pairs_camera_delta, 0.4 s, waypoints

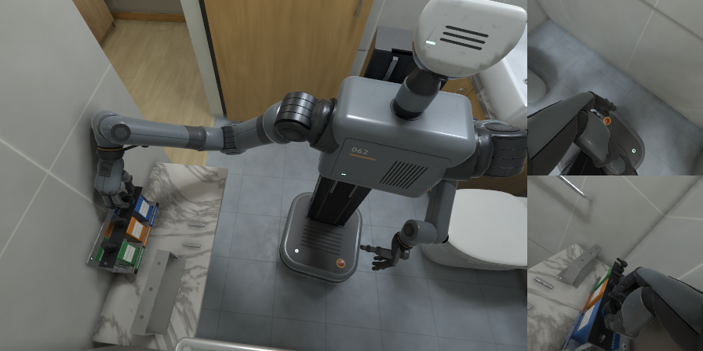R -409 66 788, 0 57 82, -21 80 -56, 23, tips 17 28 123, 25 67 124, 6 68 124, -14 43 56. L 405 311 1006, -75 22 62, -55 -72 -42, 96, tips 17 13 122, 29 -106 123, 6 -107 125, -18 -107 121. Base. Camera 1700, -2 -48 -87

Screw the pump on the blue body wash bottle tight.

R: position x=+2 y=+1 z=+2 rotation rx=+0.2 ry=+4.2 rz=+7.6 grip=-15 thumb thumb_x=+2 thumb_y=+22 thumb_z=-7 index index_x=-1 index_y=-9 index_z=-3 middle middle_x=+0 middle_y=-11 middle_z=-4 ring ring_x=+0 ring_y=+0 ring_z=+0 | L: position x=+0 y=+0 z=+0 rotation rx=-0.4 ry=+0.2 rz=-0.1 | base forward=+0 left=+0 turn_left=+0.0
